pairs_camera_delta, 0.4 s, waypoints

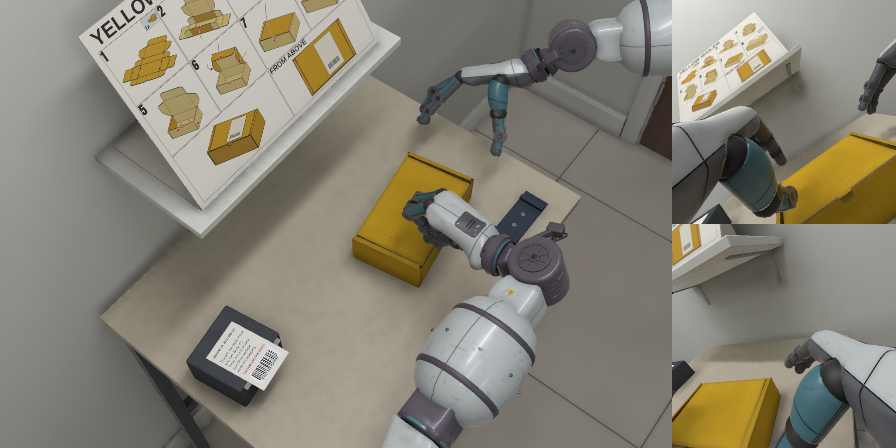R 229 -173 1548, -40 89 22, -83 -45 34, 119, tips 21 -21 148, 30 129 154, 6 131 154. L 146 2 1416, -42 13 90, 66 73 21, 19, tips 21 -31 153, 22 -86 154, 9 -54 92. Base. Camera 1338, -5 -53 -85

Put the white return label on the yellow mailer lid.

R: position x=+0 y=+0 z=+0 grip=-15 thumb thumb_x=+0 thumb_y=+14 thumb_z=+5 index index_x=+0 index_y=-13 index_z=+1 middle middle_x=+0 middle_y=-18 middle_z=+1 | L: position x=-63 y=+60 z=-45 rotation rx=+5.2 ry=-1.9 rz=+7.1 grip=-10 thumb thumb_x=+1 thumb_y=-10 thumb_z=-2 index index_x=+1 index_y=+10 index_z=-2 middle middle_x=+0 middle_y=+0 middle_z=-1 | base forward=+0 left=+0 turn_left=+0.0
